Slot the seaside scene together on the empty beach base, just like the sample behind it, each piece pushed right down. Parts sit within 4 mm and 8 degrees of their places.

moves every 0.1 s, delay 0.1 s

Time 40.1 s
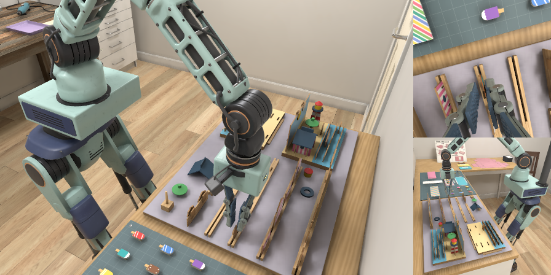C537 R516646366499600501411499546013e461520406

R500508500
hold
hold
R500500500
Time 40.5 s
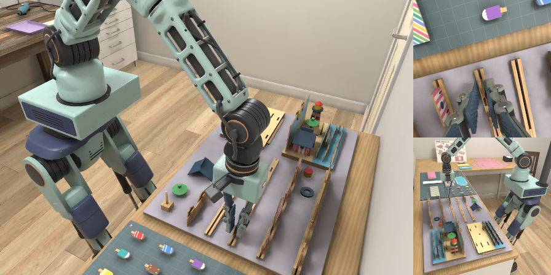C537 R516649366499600500411499546013e462522404

hold
R500500500500500500487
hold
hold
hold
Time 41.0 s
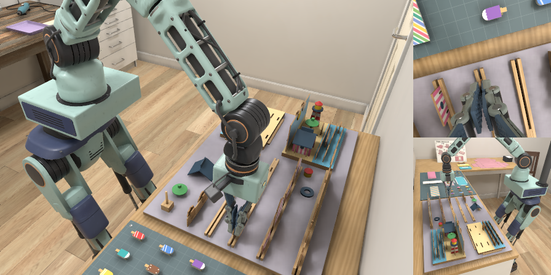C537 R516649366499600500411499546002e462522404

hold
hold
R500496500
R500488500
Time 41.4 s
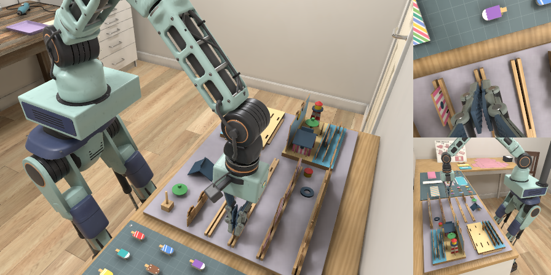C537 R516649366499600500411499546002e462522404

R500480503
R501476508
R501477521e495482519
R501479537
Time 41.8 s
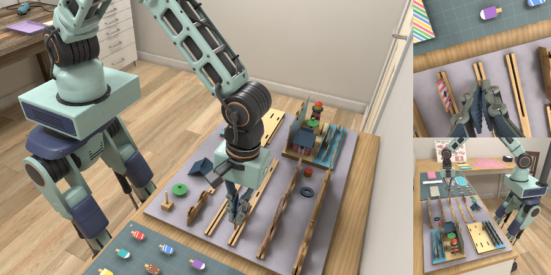C537 R516640368500600500411500546002e460518407

R502483548
R502490553
R502495555
R502497555
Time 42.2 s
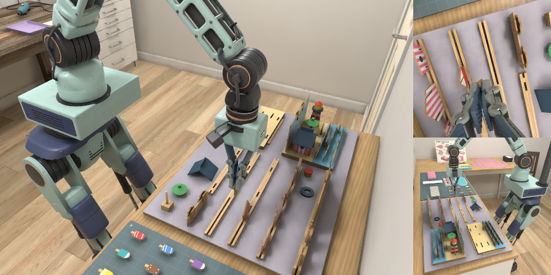C537 R517634389499600499411500546002e458509419

R502499556
R501500556
R501500555
R501501555
